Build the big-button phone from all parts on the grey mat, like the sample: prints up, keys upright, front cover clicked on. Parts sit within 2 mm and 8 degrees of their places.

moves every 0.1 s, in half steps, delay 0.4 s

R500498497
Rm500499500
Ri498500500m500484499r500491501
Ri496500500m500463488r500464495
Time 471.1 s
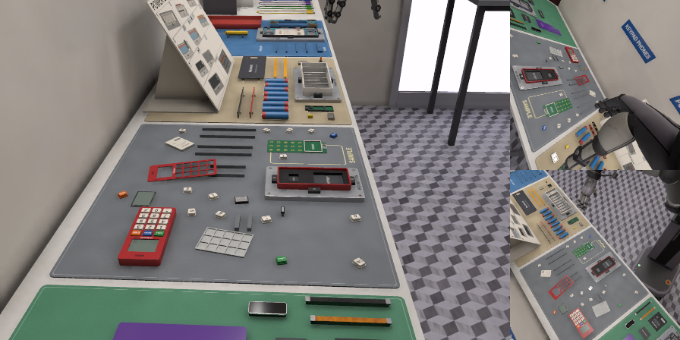C531 R546553496500600500405500470081t513490603i518589604m503590605r489590602e598496440

Ri496500500m501452468r502446473
Ri497500500m502464463r502456456
Rm502483472r502479460
hold
Rm500498494
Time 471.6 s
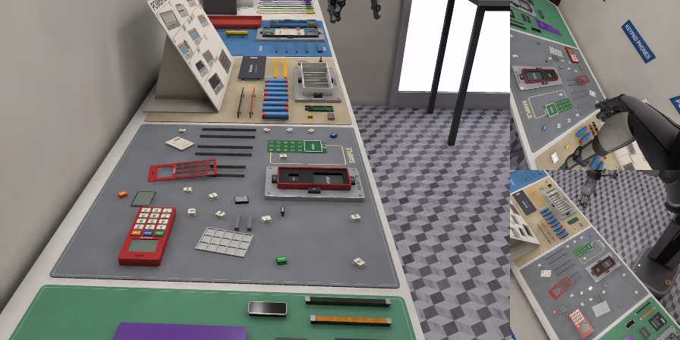C531 R546553496500600500405500470069t513490603i514589604m504553594r489555597e598496440

Rm500500496r500500497
R500500497
R494502492
R482508487498500501500
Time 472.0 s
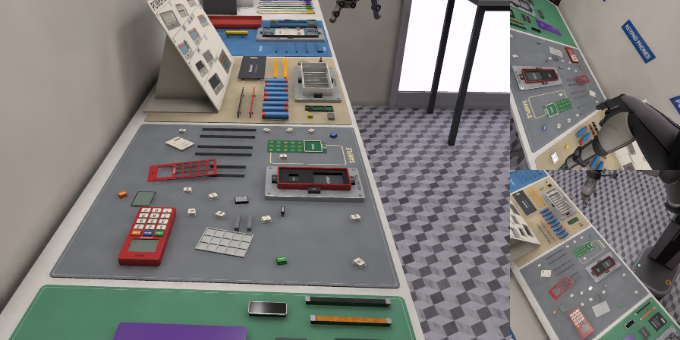C531 R546553496500600500405500470060t513490603i513589604m505537566r491534558e598496440

R464514475498502504500
R450522463497502505500e492504493
R435530447494502505500e490506490
R422536431492504506500e487508487
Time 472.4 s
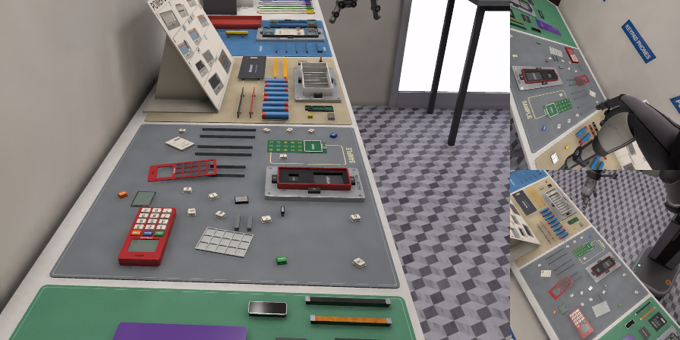C531 R545553496500600499405499470061t513489603i513589604m505537563r491534556e597497440

R411544417489504506500e482510484
R405550400488506507500e481512479
R401558379484508505500e478512479
R403564360481510505500e479514473
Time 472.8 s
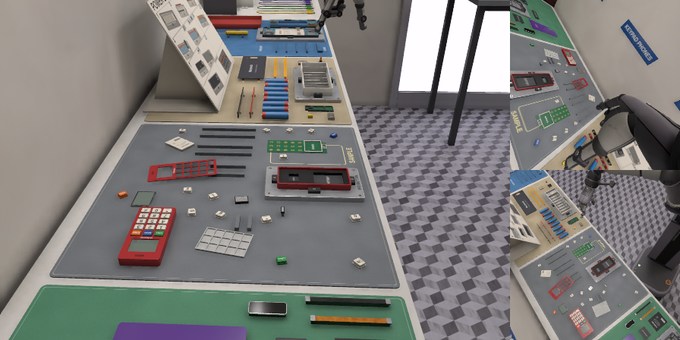C531 R535558488497600496404496471061t513489603i513589604m505537563r491534556e595498438

R408570340477512503500e478516472
R418576320474514500500e477518467
R433580303472516497500e477520467
R450584287470518491500e477520465
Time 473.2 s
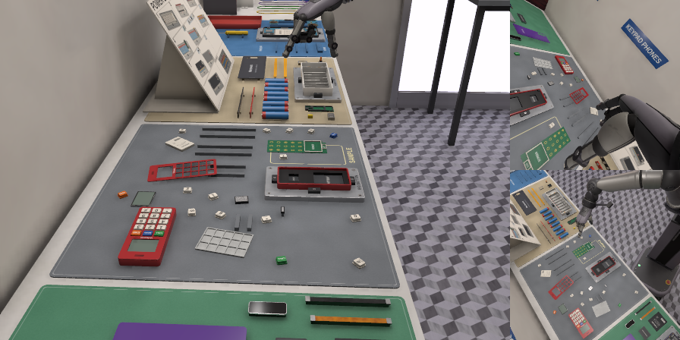C531 R518568469494599488403491476061t513489603i513589604m505537563r491534556e592500434

R473584276469520487500e479522463
R492580271469522484500e480522462
R505564279473524486500e485518468
R514542289481528489500e490514475
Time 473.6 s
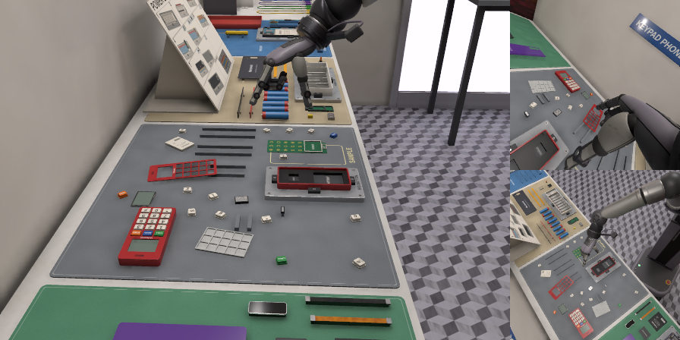C531 R506579441493597475402489485061t513489603i513589604m505537563r491534556e589502429

R527522302488530489500e495508481
R548508313490530485500
R570496321492528481500
R591488335496526475500e501504482
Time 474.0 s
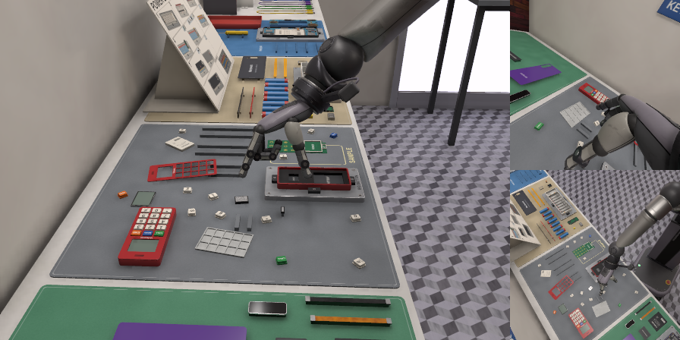C531 R504593398497591459400497502061t513489603i513589604m505537563r491534556e585506422

R610482349499524473500e502504486
R625476367503520469500e501504489
R627476396514514473500e502502486
R613480433526510482500e502502480
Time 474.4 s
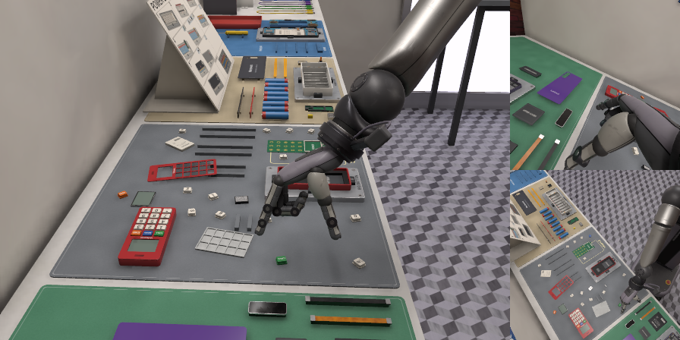C531 R512594370498589455402507517061t513489603i513589604m505537563r491534556e585507419

R593486466538504493500e503504475
R574488487542504502500e503506475
R562486497541502506500e503506475
R552484502537502508500e504506476
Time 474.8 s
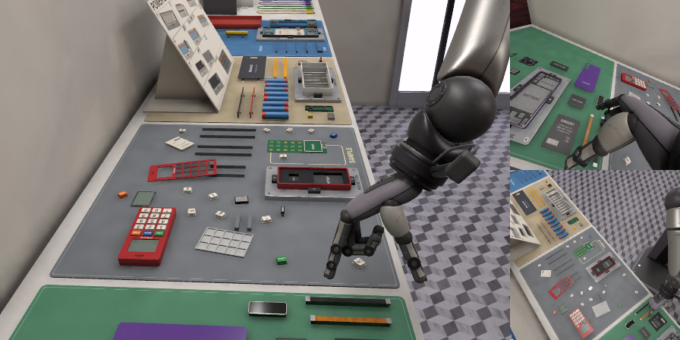C531 R535590348509591461407522530061t513489603i513589604m505537563r491534556e585508415

R544480504532502508500e504504479
R538480503527502509500e503506482
R530480502522502508500e503504485
R524486501516502508500e503504488
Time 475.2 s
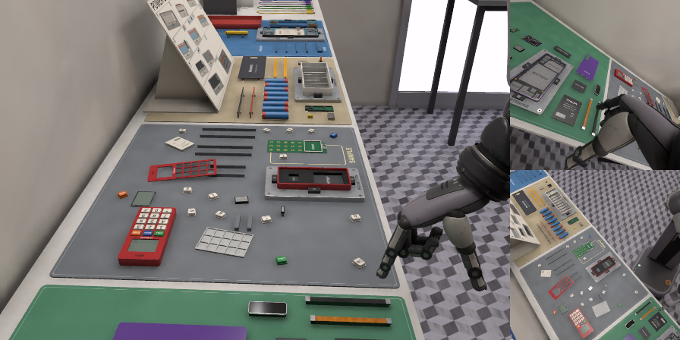C531 R545589347507598480407513535061t513489603i513589604m505537563r491534556e586508412

R517488502511502504500e501502492
hold
R506496501503500500500
hold
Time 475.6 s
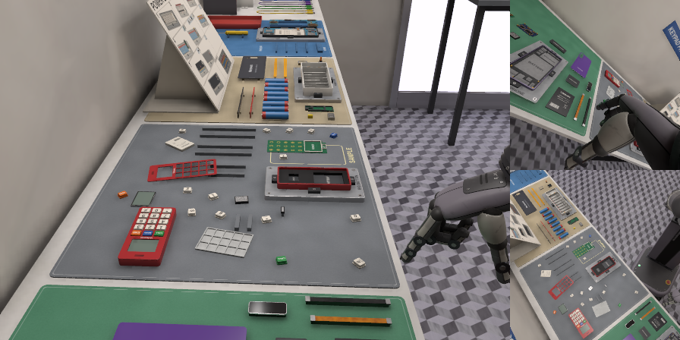C531 R552585348501600497407502538061t513489603i513589604m505537563r491534556e587509408

hold
hold
hold
hold
B504497496
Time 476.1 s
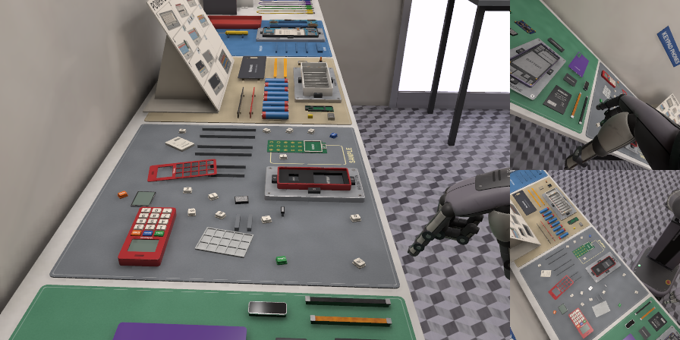C531 R553585348500600500408500538061t513489603i513589604m505537563r491534556e587509407

B511489488
B521480477
B530471467
B538463459
B543457453
B546454449
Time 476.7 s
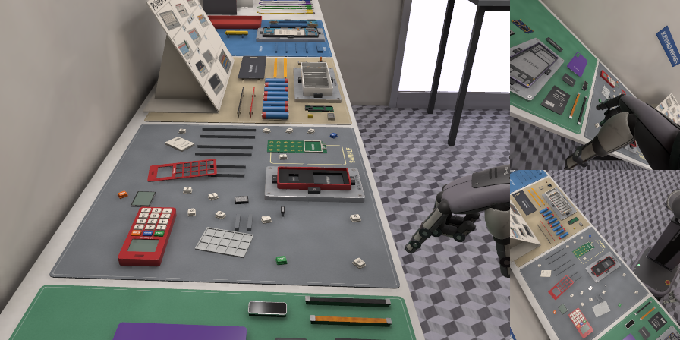C531 R551584350500600500408500539061t513489603i513589604m505537563r491534556e585509409

B547453448
B546454449
B543457452
B537462457
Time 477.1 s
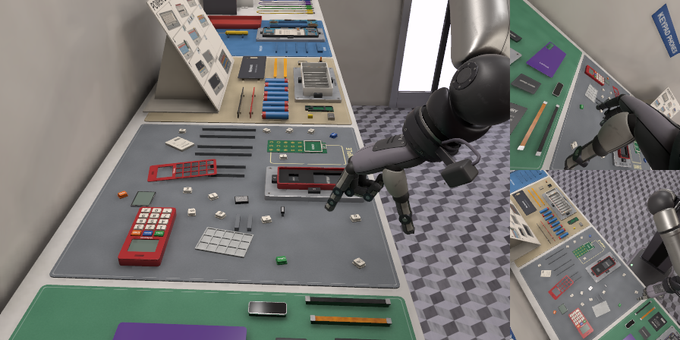C531 R524585377500600500414500551061t513489603i513589604m505537563r491534556e564509434

B531469465
B523478475
B514487485
R502498493
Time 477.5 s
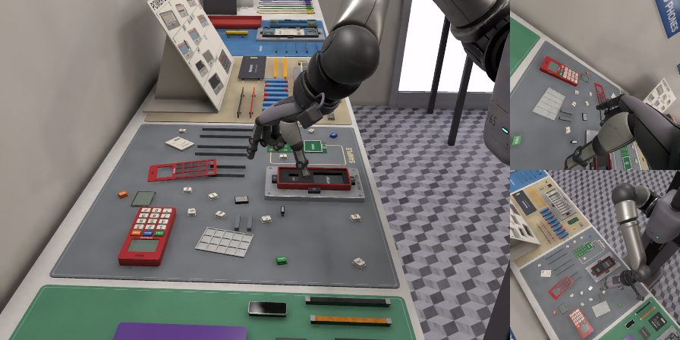C531 R499585411500600500422501563061t513489603i513589604m505537563r491534556e548509460

hold
hold
hold
hold
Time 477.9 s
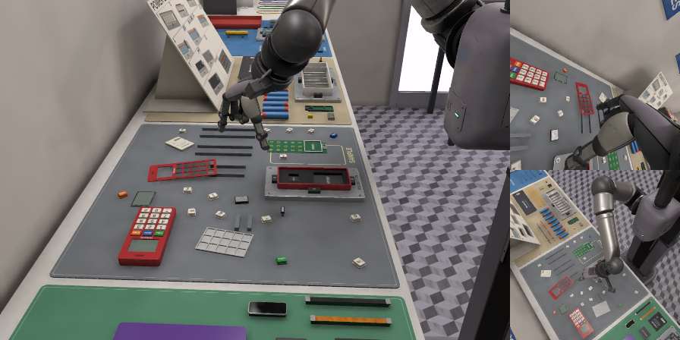C531 R490585427500600499426501568061t513489603i513589604m505537563r491534556e543509470

hold
hold
hold
R503518498500504500500t500506501i500494501
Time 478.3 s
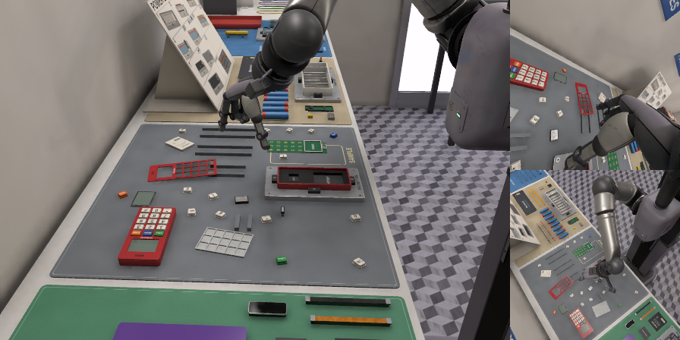C531 R491584426500600500426500568061t513489603i513589604m505537563r491534556e543509470

R502540496500514500500t500510499i499489497
R503564495500536500500t500512495i500487493
R504576492500558500500t500513488i500487486
R504580492501574502500t500511488i500490490
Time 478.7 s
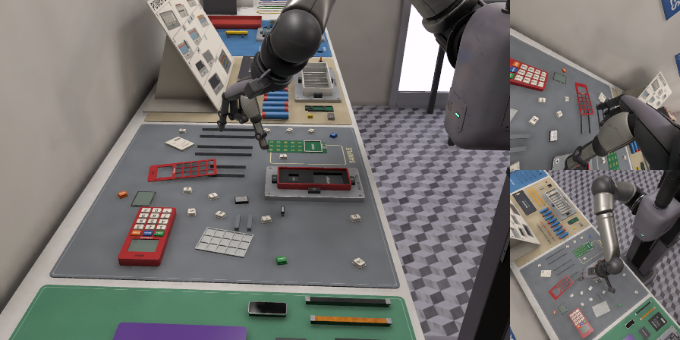C531 R491585426500600500427500568059t513491604i513587604m505537563r491534556e543509470

R504582492501580502500t500508495i500498499
R505576493501574502500t500513498i501489498m500500498r500500498
R505568496500562500500t500503498i500500499m500500499r501500500e469580471
R503554500500542500500t500509498i501490496m500500499r500500499e475564484
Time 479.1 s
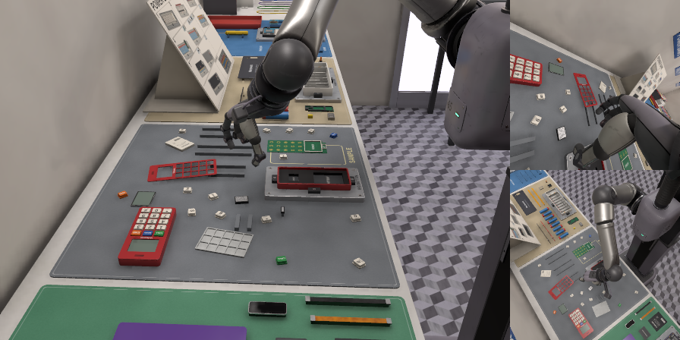C531 R491597425500600500449501586033t513507595i513569593m505537563r491534556e538517462

R503542500500524500500t500497498i500503499m500500501r500500501e482548494
R501526502500510500500
R502512499500504500500t500495499
hold
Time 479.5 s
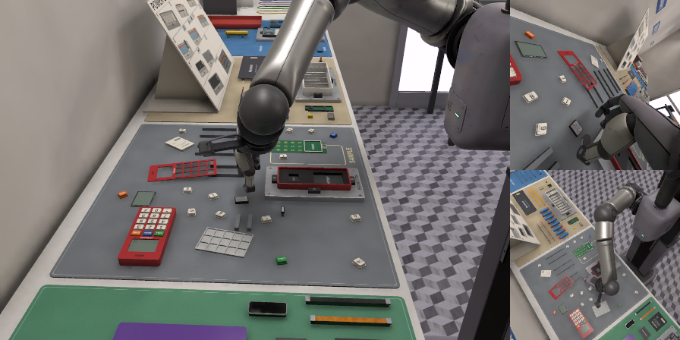C531 R491608424500600500483500598023t513515592i513564592m505537561r492534555e534527455

R502500499i500501500
hold
hold
hold
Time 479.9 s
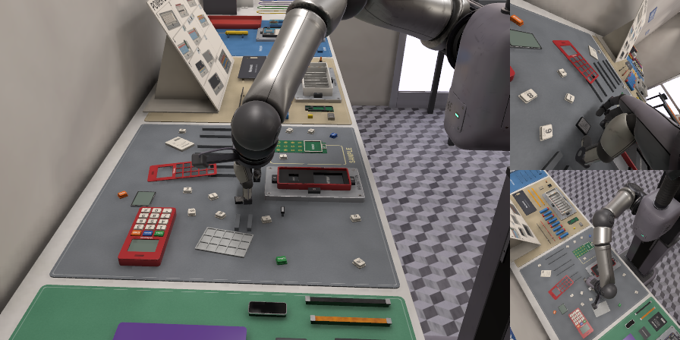C531 R491613425500600500490500600026t513512591i513566592m505537562r492534555e532534455

hold
hold
R503496500
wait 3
R500504497t500504500i500496500
R500508497t501512500i501489500
R498512497t501506499i501493498m500500499r500500499
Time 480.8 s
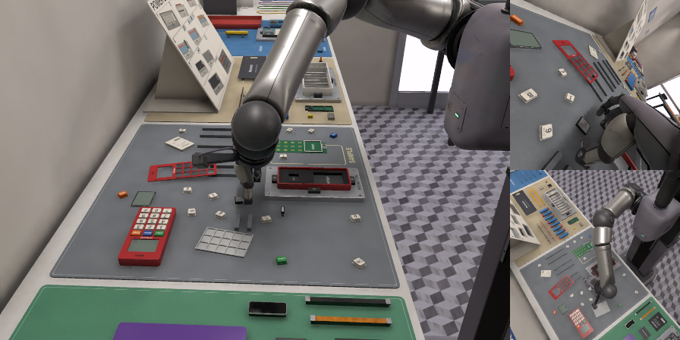C531 R492613425500600500490500599027t513512591i513566592m505537562r492534555e532533455

R496512498t501500500i500498500m500499500r500501500
R497512500t501504500i500497500m500500501r500500501
R499512498t500503499i501491498m500500499r500500499e494516502
R499512498t499500500i500497500m500501500r500499500e492518503
R499512498t500502500e491522507
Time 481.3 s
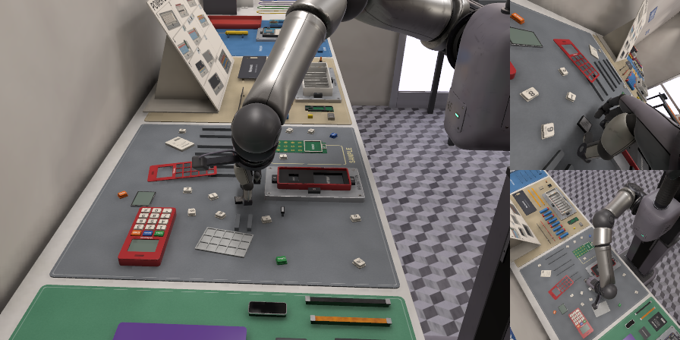C531 R491614424500600500490500599015t514520590i514558591m505537562r492534555e532535454

R500512500501502502500t501510497i501492497m500500499r500500499
R502516499t502520492i503484492m500500497r500500497
Rt503521490i504481489
Rt501498502i499503502m500500502r500500502
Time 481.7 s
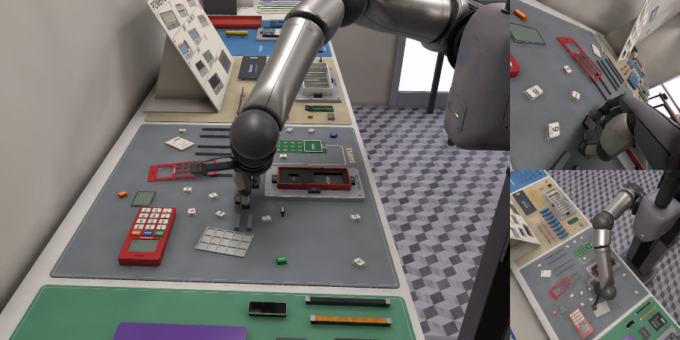C531 R491616424500600500490500599011t514522590i515553590m505537562r492534555e531537454

Ri499504502r500500503
Rt501497502i498504502
Rt501497502i498505502
Rt501496502
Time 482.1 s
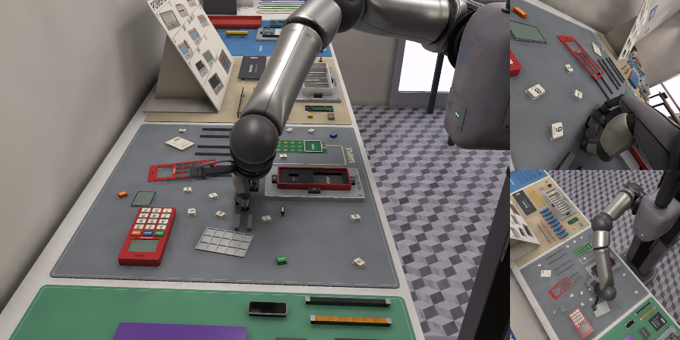C531 R491617424499600501491499600006t514526589i516552590m505537559r492533553e530539455

hold
Ri499504503
R500504500t501496502
R500496500i498505503
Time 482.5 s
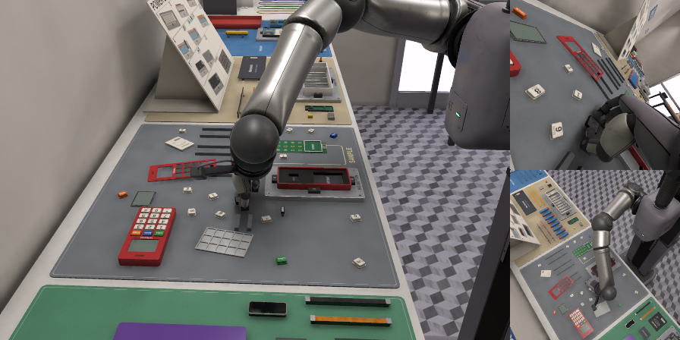C531 R491617424499600501491499600007t514525590i515554590m505537563r492533556e530539455

R501494502
R502494503499498498500t500497502
Rt500501500
R501496502t499502499i499501501
hold
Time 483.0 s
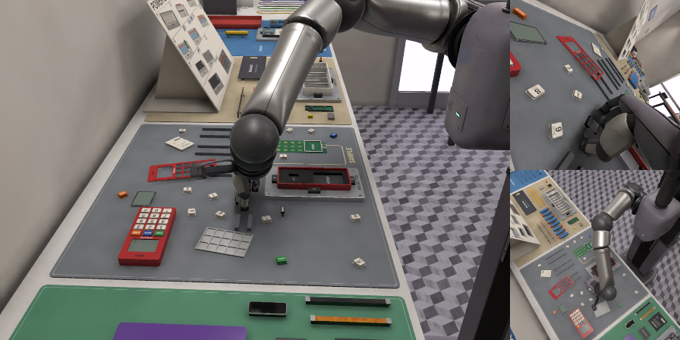C531 R491617424499600501491499600011t515522591i514556592m505537563r492534556e530538455

Rt499502499i499499500
Ri500498499
Ri500497499
Rt500503500i501493499
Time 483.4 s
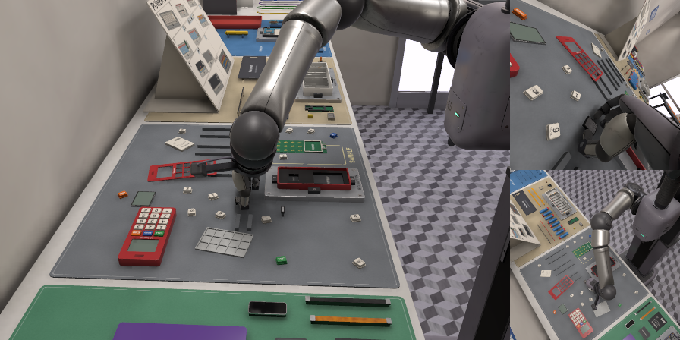C531 R491616424500600500490500599013t515522592i514559593m505537563r492534556e530538456

Ri501493499
Ri501493499
Rt500501500i501494499
Rt500500499i500497498m500500499r500500499
Rt501501498i501497497m500500497r500500498
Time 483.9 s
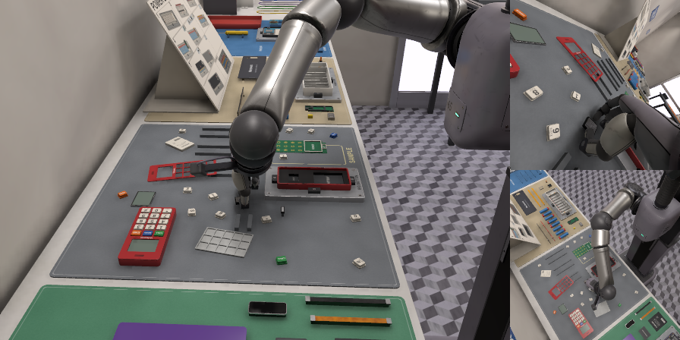C531 R491616424500600500490500599007t514525591i515553593m505537563r492534556e530538456

R503490500500502500500t501502498r500500497
R503472500500508500500t501504498i501496499m500500497
R508454504500526500500m500500497r500500498
R516448508497550500500r500500498
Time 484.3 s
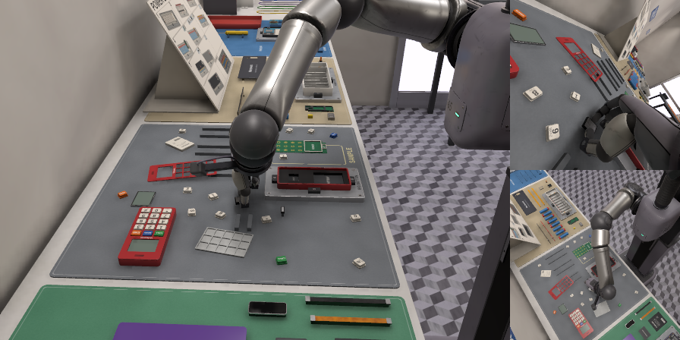C531 R491616424500600500490500599007t514524591i515550592m505537562r492534555e530538456

R527452514494574499500
R537464521492592499500m500500498r500501498
R547478527490600500500
R550488527491604502500
